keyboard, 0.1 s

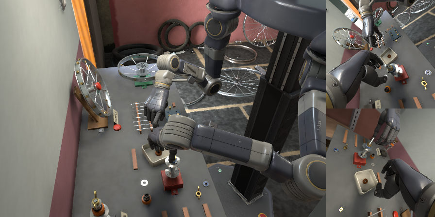R -17 661 693, -6 98 -16, -33 -17 -93, 19, tips 16 23 106, 17 71 107, 6 43 74, -10 40 66, -21 39 59. L 15 619 520, 0 100 0, 31 0 -95, 36, tips 15 -21 124, 21 -73 126, 4 -72 125, -12 -73 122, -28 -75 110. Base. Camera 1617, 0 64 77, 100 0 0

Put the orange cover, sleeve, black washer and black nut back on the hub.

L> a13 f21 s13 q4 z4
